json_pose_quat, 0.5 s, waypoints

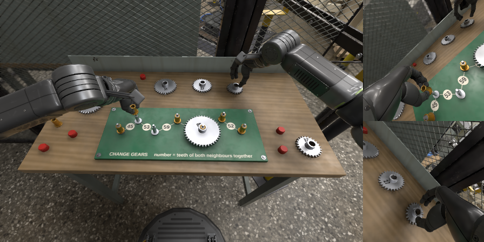R 624 -228 40, 0 0 -100, 97 26 0, 36, tips 15 21 124, 24 72 125, 6 72 125, -10 40 66, -22 39 59. L 444 154 81, 7 -1 -100, -98 19 -8, 9, tips 15 -34 124, 24 -57 125, 6 -59 125, -10 -43 56, -22 -42 51. Base. Head 0 50. Camera 101 0 482, 59 0 -81, 0 -100 0
{"right": {"position": [0.624, -0.228, 0.040], "rotation": [0.000, -0.608, -0.794, -0.001], "gripper": 0.036, "thumb": [0.015, 0.021, 0.124], "index": [0.024, 0.072, 0.125], "middle": [0.006, 0.072, 0.125], "ring": [-0.010, 0.040, 0.066], "little": [-0.022, 0.039, 0.059]}, "left": {"position": [0.444, 0.154, 0.081], "rotation": [0.024, -0.637, 0.770, -0.029], "gripper": 0.009, "thumb": [0.015, -0.034, 0.124], "index": [0.024, -0.057, 0.125], "middle": [0.006, -0.059, 0.125], "ring": [-0.010, -0.043, 0.056], "little": [-0.022, -0.042, 0.051]}, "base": [0.000, 0.000, 0.000], "head": [-0.001, 0.879]}

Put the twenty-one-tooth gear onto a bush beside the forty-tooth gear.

{"right": {"position": [0.623, -0.228, 0.019], "gripper": 0.034, "thumb": [0.015, 0.023, 0.124], "index": [0.024, 0.069, 0.125], "middle": [0.006, 0.070, 0.125], "little": [-0.021, 0.039, 0.060]}, "left": {"position": [0.444, 0.154, 0.067], "rotation": [0.018, -0.637, 0.769, -0.035], "gripper": 0.000, "thumb": [0.016, -0.047, 0.120], "index": [0.023, -0.052, 0.123], "middle": [0.006, -0.053, 0.122], "ring": [-0.010, -0.044, 0.055], "little": [-0.021, -0.042, 0.051]}}
